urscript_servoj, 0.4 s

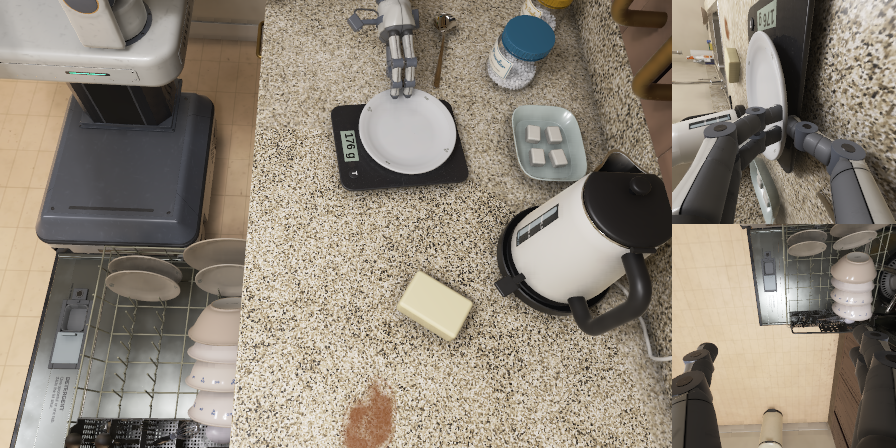R joints -18 111 244 0 -111 -72, 640 21 977, 0 0 -100, 0 100 0, 126, tips 0 -75 146, 12 74 147, -12 74 147. L joints 90 99 112 59 -87 -77, 264 728 949, 86 13 -49, -49 -7 -87, 0, tips 0 7 145, 12 -7 146, -12 -7 146. Torso joints 474. Camera 837 566 1660, -40 7 -91, -1 100 7
servoj([-0.3125, 1.9382, 0.244, -0.0005, -1.9391, -1.2585]) # right
rq_move(0) # right
set_thumb([0.000, -0.075, 0.146]) # right
set_index([0.012, 0.074, 0.147]) # right
set_middle([-0.012, 0.074, 0.147]) # right
servoj([1.5636, 1.7342, 0.112, 1.0362, -1.5161, -1.3521]) # left
rq_move(255) # left
set_thumb([0.000, 0.007, 0.145]) # left
set_index([0.012, -0.007, 0.146]) # left
set_middle([-0.012, -0.007, 0.146]) # left
set_torso([0.474])

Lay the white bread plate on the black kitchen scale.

servoj([1.5638, 1.7312, 0.112, 1.0339, -1.5151, -1.3546]) # left
rq_move(251) # left
set_thumb([0.000, 0.011, 0.145]) # left
set_index([0.012, -0.010, 0.146]) # left
set_middle([-0.012, -0.010, 0.146]) # left
